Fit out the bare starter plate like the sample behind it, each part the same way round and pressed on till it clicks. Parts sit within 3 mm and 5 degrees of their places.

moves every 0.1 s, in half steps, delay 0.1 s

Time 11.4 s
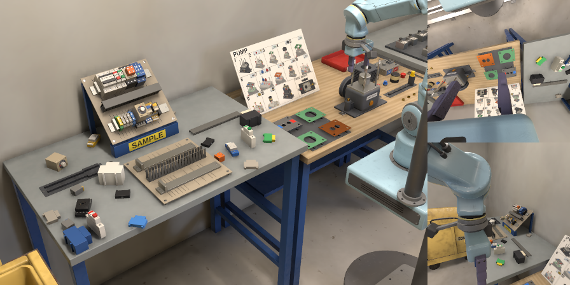C534 R618701658500600500420500440072e673624603

hold
B500502502
B500507505
B500514511
B500521517
B501528522
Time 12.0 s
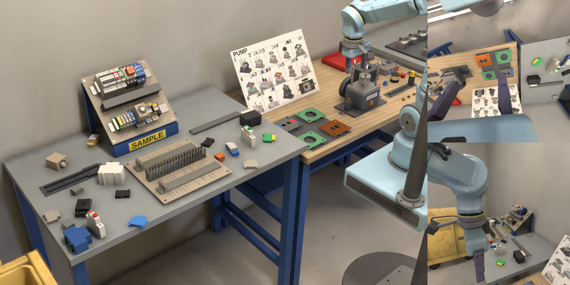C534 R613701655500600500421500439072e671624602

B502535527
B502541532
B503548537
B506553540
B508557543
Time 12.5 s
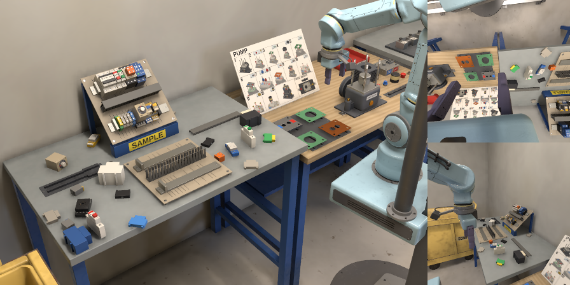C534 R590700634500600500429500430072e655624589

B510560546
B513564549
B515566551
B519568552
B522568553
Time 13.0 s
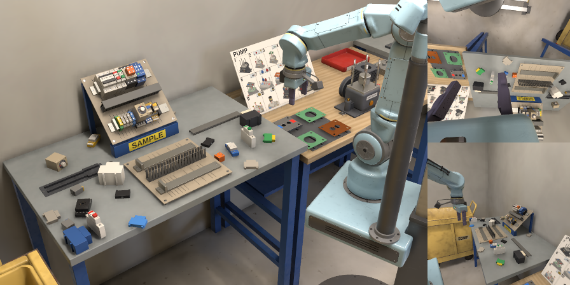C534 R555700600500600500443500418072e628624568

B524566552
B527564552
B529563552
B530560550
B531554546
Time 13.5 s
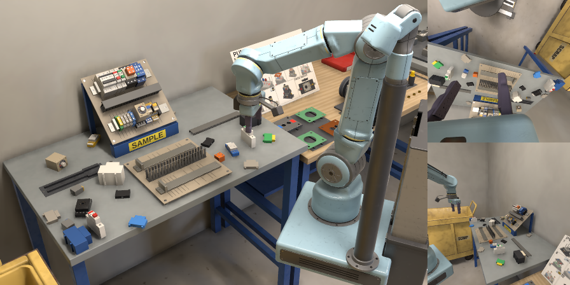C534 R518701561501600500460501408072e597624544

B531550544
B529545541
B528540538
B526534533
B523528528
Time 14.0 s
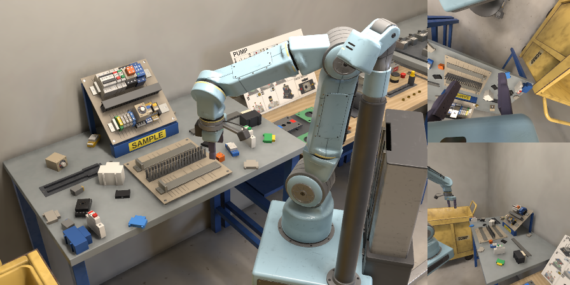C534 R493701531500600500475500403072e573624524

B519523523
B515518518
B511511513
B504504507
hold
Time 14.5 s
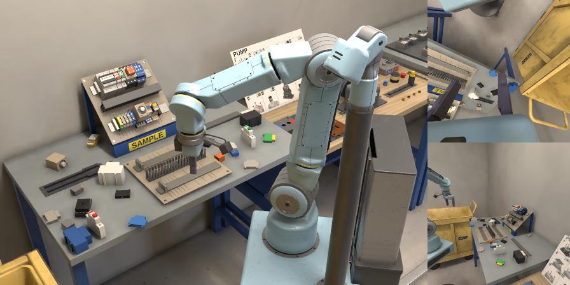C534 R482701517500600500482500402072e561624515

hold
hold
hold
hold
hold
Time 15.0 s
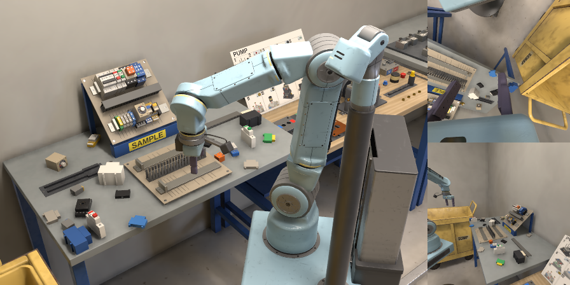C534 R483701517500600500482500402072e561624515

hold
R487498518497490501487
R473494539496480500500
R457492557493472502500
R453490563490468503500
R450490571490464503500
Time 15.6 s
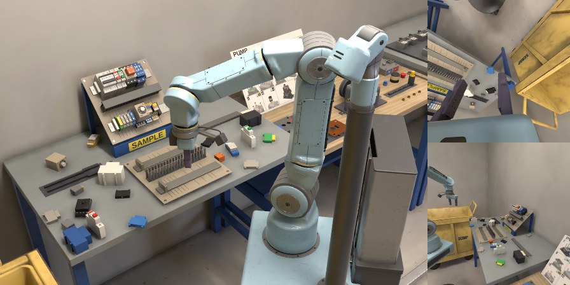C534 R478700524500600497495497400059e556623518

R447494572490464503500
R449504568492464505500
R449516568492464505500
R450534569492464505500
R450552571491464507500
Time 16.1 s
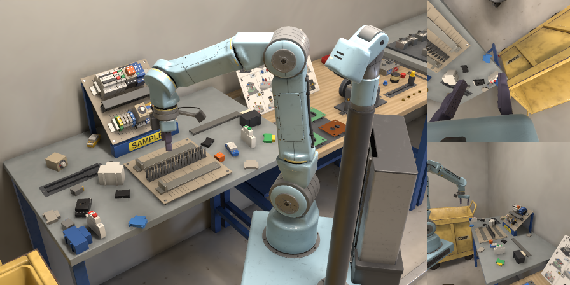C534 R463700544500599488529488405059e539624528

R451562567491466507500
R452568565491468507500
R452570565493468508500
R452570565492468510500
R451572567492466510500
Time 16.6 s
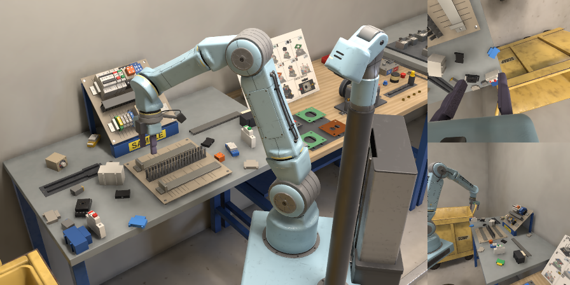C534 R450717562500598479559483421059e518631544

R451570567492468510500
R452570565491468512500
R452568565491468512500
R452562565493468512500
R453554561493468512500
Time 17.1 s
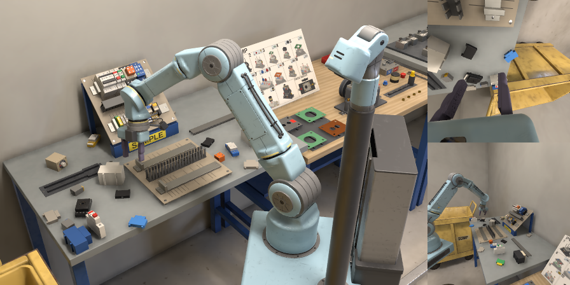C534 R437736580499595470582483445059e501646565

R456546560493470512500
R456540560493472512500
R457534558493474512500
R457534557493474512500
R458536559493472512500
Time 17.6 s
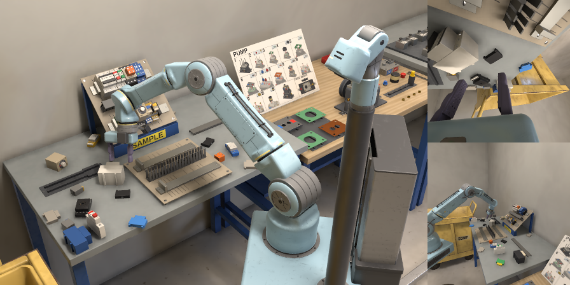C534 R424748597498593463595490471059e491666581

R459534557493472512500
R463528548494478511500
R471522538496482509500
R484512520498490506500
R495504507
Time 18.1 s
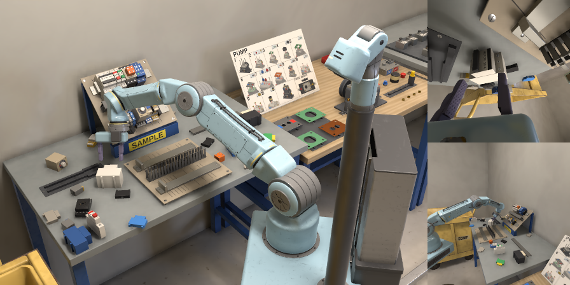C534 R414756610498590457600499493059e482689590

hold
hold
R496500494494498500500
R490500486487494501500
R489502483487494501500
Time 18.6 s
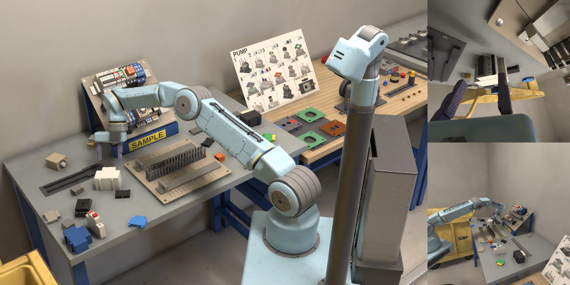C534 R413757611498589455600500495059e481692591

R490500486489494500500
R495498490
R497500497496500500500
hold
R500502500500500500500
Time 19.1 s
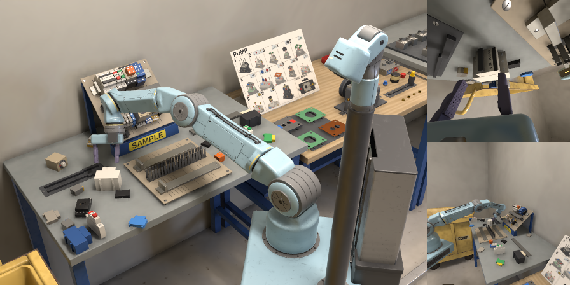C534 R411757608499585447600500499059e479698591

hold
hold
R503518493
R506536485
R506542483
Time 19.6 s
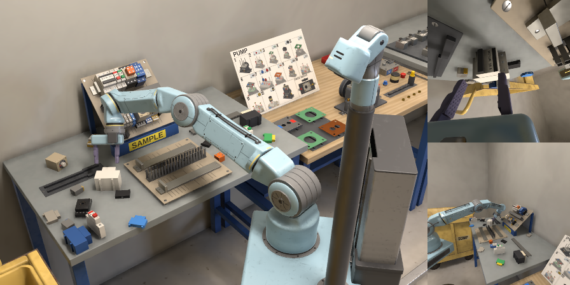C534 R412758607499585447600500499059e479697591

R503540486501500498500
R502536490
R499534491
R498520495
R494506498
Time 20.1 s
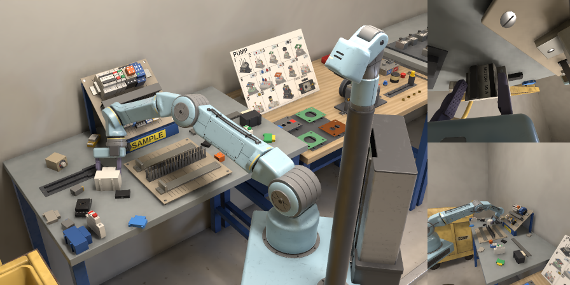C534 R412769603500585447600499499059e479699592

R496500500
hold
hold
R500500500500500500460
R500500500500500500460
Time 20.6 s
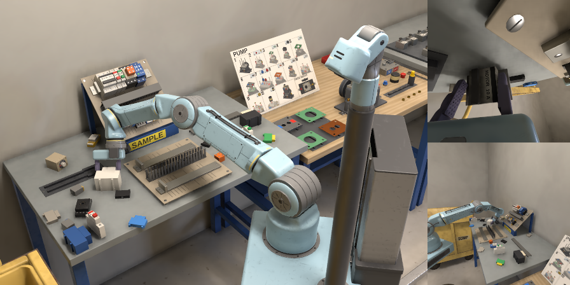C534 R412770603500585447600499499059e479700591

R500500500500500500460
R500500500500500500460
R500500500500500500490
R500500500500500500490
R500484500500502500490
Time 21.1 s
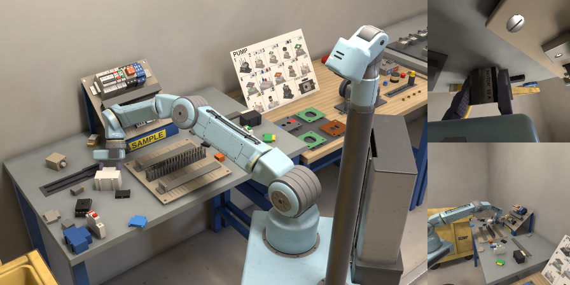C534 R412770603500585447600500499044e479700591

R500456500
R500422500
R500398500498502499500
R502388501499506497500
R504392501500512496500
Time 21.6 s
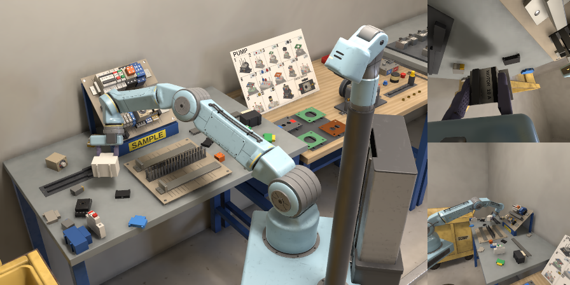C534 R412752603499585447600499497044e480692590

R505410504498520493500
R506436507497528490500
R508464507496534488500
R508482507497536486500
R507492509497536486500
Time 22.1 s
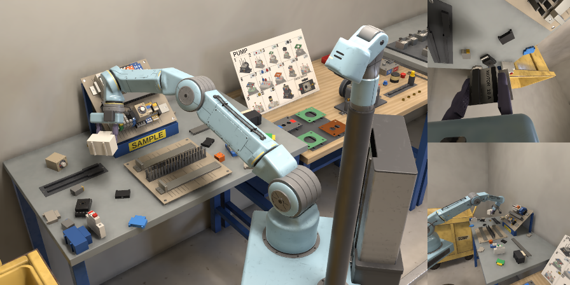C534 R413734605494585447596490473044e484681587

R507496509496536488500
R508500507494534487500
R508500507494534487500
R507500509493536489500
R508498507493536489500
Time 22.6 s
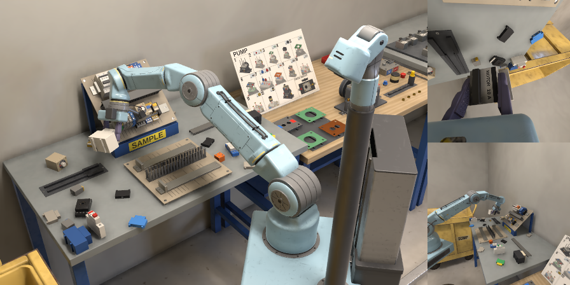C534 R415734607487584447579476444044e487677587

R508498507494534487500
R508498507492534486500
R509500510492534488500
R507500509492534488500
R508500507490534486500
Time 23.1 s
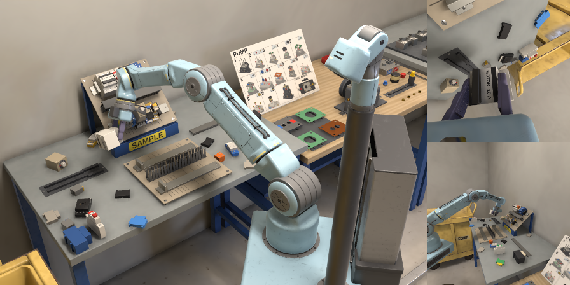C534 R417734609480582447553464424044e490673587

R508500507490536486500
R508500507490534488500
R508498507489534489500
R507498509490534488500
R508498507488534487500
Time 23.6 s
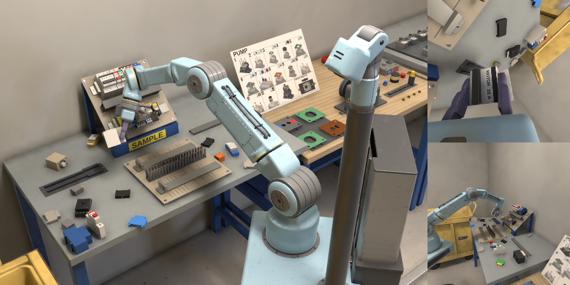C534 R419735611473580447520451415044e492670587

R508500507488534487500
R507500509487532489500
R507498509487532489500
R508500507486532486500
R510500508486532486500
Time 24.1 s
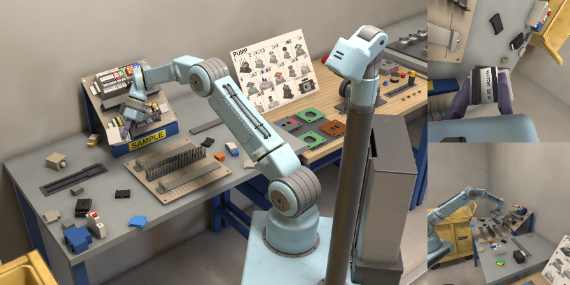C534 R421735613466578447487440421044e494668586

R508498507485532488500
R509498510483534487500
R507500509483532487500
R507500509483532487500
R508500507483532487500
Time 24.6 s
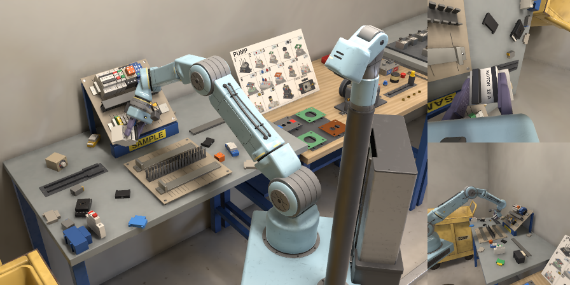C534 R423735616460575447457434439044e495666586

R508498507483532487500
R508498507481530488500
R508498507481530488500
R509500510482530487500
R508500507482528487500
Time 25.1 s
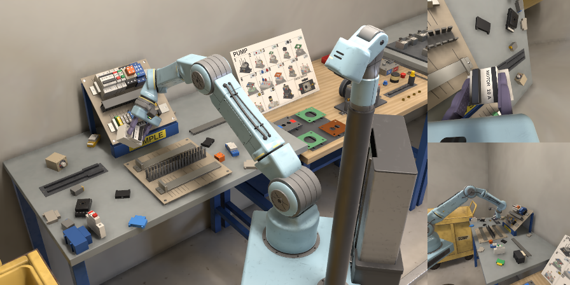C534 R425735618453571448434432467044e496665585

R508500507481530488500
R508498507479530488500
R510498508479530488500
R507500509479528488500
R507500509477528487500
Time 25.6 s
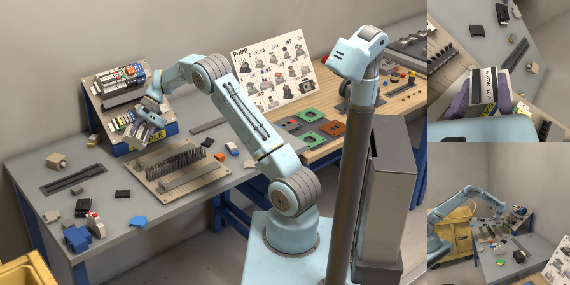C534 R427735620447567449421438501044e496664585

R508500507477528487500
R508500507476528489500
R510502508476526489500
R510506508477526487500
R508508507475528486500
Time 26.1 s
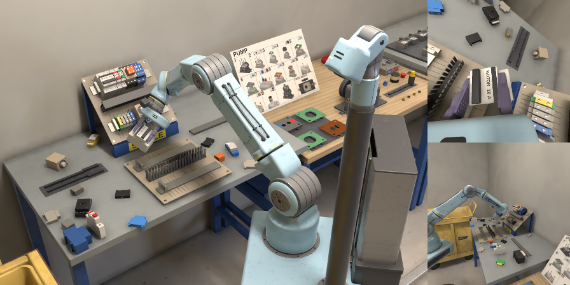C534 R430736622441563449419452534044e496665585

R508512507475526488500
R507516509475524488500
R509518510475526488500
R508524507475526488500
R508528507475524488500
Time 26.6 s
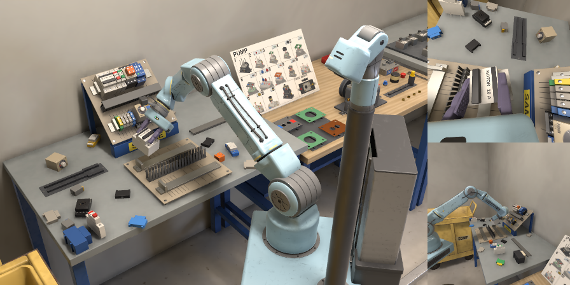C534 R432740624436558450427473563044e495667587

R508528507472524489500
R508530507472524489500
R506534507476520489500
R499540502484514492500
R497532497491506496500
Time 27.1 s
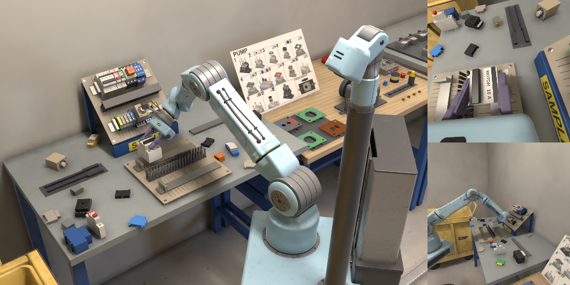C534 R433749626432554451440498580044e493672590

R497514497
R500502500500500500500
hold
hold
R495502496
R489506494
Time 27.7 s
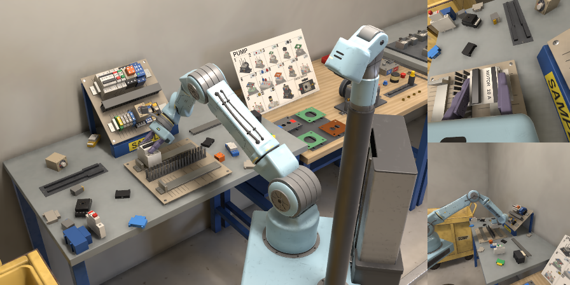C534 R433753625431553451442500581044e492675591

R491508495
R496510499
R499514497e489512500
R497520497
R494530493
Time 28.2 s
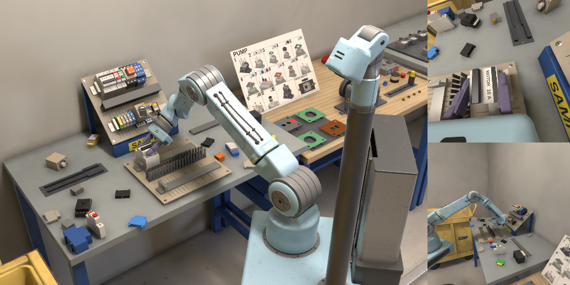C534 R431754625431553450442500581044e490676590

R492538493
hold
hold
R499514497
R504500501
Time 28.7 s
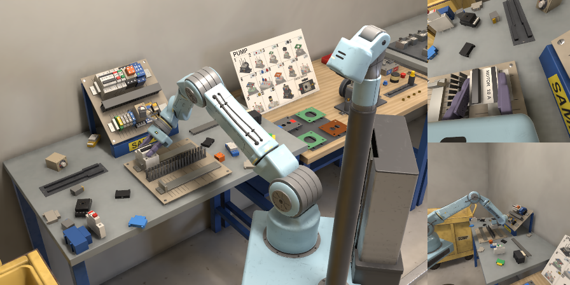C534 R431756624431552450442500581044e490678591

R504496501
R504496501
hold
hold
R504498501502500501511
hold
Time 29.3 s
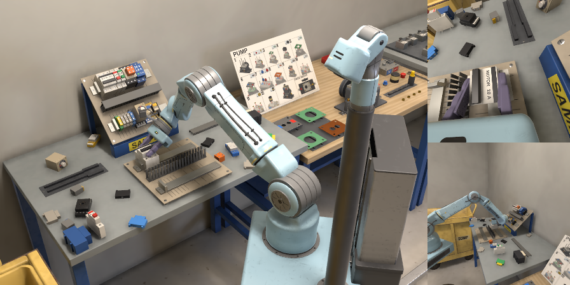C534 R431756624431553450442500581044e490677590

hold
hold
R507488505
R512468513
R534458523501502498500
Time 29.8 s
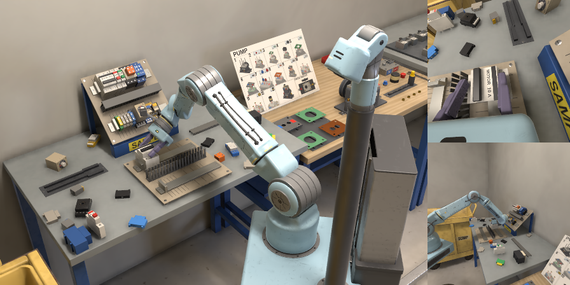C534 R432754625431553451442499581055e491676590

R563462530500508494500
R587472535501512492500
R598482535503516493500
R602490536501518492500
R606492536502518490500
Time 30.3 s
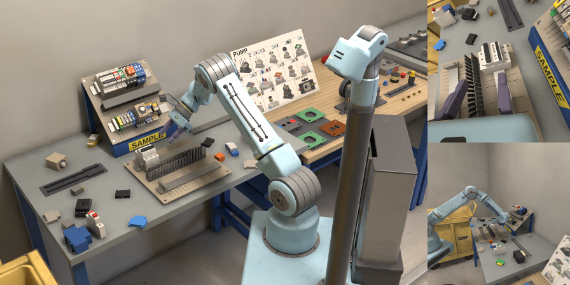C534 R452746634429557459451501587055e500667591

R604496535501516492511
R602500534503518493500
R605502538503520493500
R604504537502518494500
R605506538502518494500
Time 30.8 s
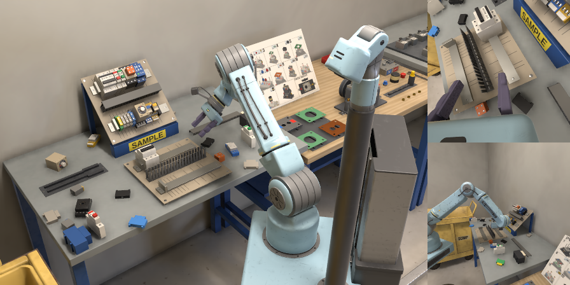C534 R481745644428563473467502594066e513661594

R605506538502520494500
R606506536501520496500
R604508535501520496500
R604506537501520496500e541512522
R604504537501520496500
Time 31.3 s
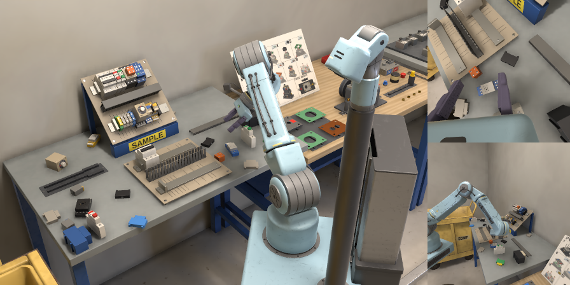C534 R510747655426566487485502599066e526661600

R604506537501520498500
R604508537502520501500
R598520535502518501500
R585534530503516499500
R572552525501514498500
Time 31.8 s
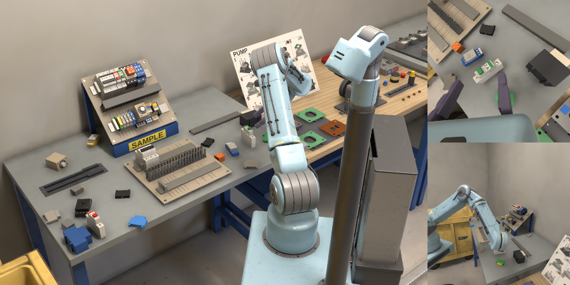C534 R537750665426567501502501600066e539666607

R557562519500510500500
R541564516502508501500
R530558511502506501500
R521542508500506500500
R509518504
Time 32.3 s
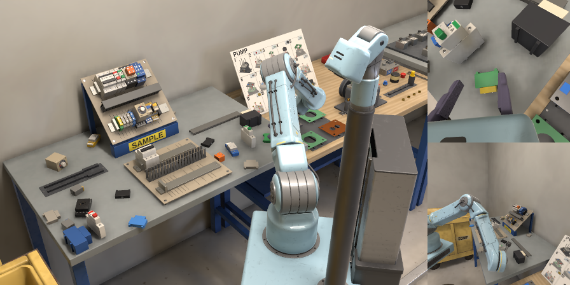C534 R550766669426567508511500599066e548678615

hold
hold
hold
R496508499
R492518499500498500500
R487524499
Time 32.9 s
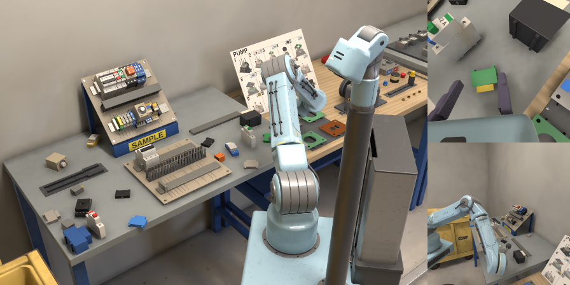C534 R550768669426567508511500599066e549681616

R489524500
R493516497
R498506495
hold
R499500497
